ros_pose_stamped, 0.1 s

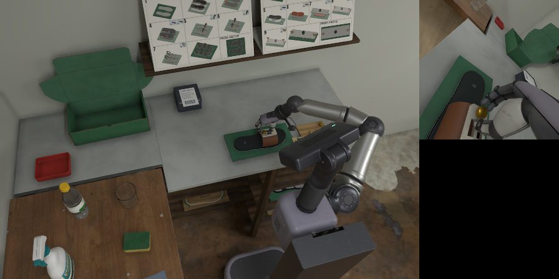R 491 -50 95, 0 -2 -100, 39 92 -2, 22, tips 12 22 104, 20 56 105, 5 56 105, -8 34 55. Base. Camera -339 448 1274, 57 -17 -80, -26 -97 2
pose: {position: {x: 0.4907, y: -0.0500, z: 0.0948}, orientation: {x: 0.198, y: 0.980, z: -0.009, w: 0.001}}
gripper: {position: 0.0217}
thumb: {thumb_x: 0.0122, thumb_y: 0.0222, thumb_z: 0.1042}
index: {index_x: 0.0199, index_y: 0.0565, index_z: 0.1052}
middle: {middle_x: 0.0050, middle_y: 0.0564, middle_z: 0.1049}
ring: {ring_x: -0.0083, ring_y: 0.0336, ring_z: 0.0552}
base: {forward: 0.0000, left: 0.0000, turn_left: 0.000}

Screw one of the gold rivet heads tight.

pose: {position: {x: 0.4916, y: -0.0497, z: 0.0950}, orientation: {x: -0.102, y: 0.995, z: -0.002, w: 0.001}}
gripper: {position: 0.0215}
thumb: {thumb_x: 0.0123, thumb_y: 0.0220, thumb_z: 0.1042}
index: {index_x: 0.0199, index_y: 0.0560, index_z: 0.1052}
middle: {middle_x: 0.0050, middle_y: 0.0561, middle_z: 0.1049}
ring: {ring_x: -0.0083, ring_y: 0.0336, ring_z: 0.0551}
base: {forward: -0.0001, left: -0.0001, turn_left: 0.000}
